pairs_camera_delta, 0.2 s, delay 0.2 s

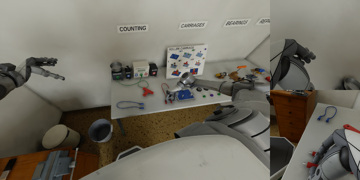R 307 100 772, 1 91 42, -100 3 -2, 0, tips 18 40 121, 20 61 123, 7 47 72, -11 44 63. L -393 -108 459, 51 -6 86, 59 75 -29, 104, tips 9 10 133, 25 -112 135, 7 -113 135, -11 -113 131. Base. Camera 677, 0 -63 -78

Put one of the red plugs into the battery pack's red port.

R: position x=-7 y=-29 z=-6 rotation rx=+0.6 ry=-6.6 rz=-8.8 thumb thumb_x=+0 thumb_y=+4 thumb_z=-1 index index_x=+0 index_y=-4 index_z=-2 middle middle_x=+0 middle_y=+1 middle_z=-4 ring ring_x=+0 ring_y=+2 ring_z=-3 | L: position x=+0 y=+0 z=+0 rotation rx=+0.1 ry=+0.0 rz=+0.0
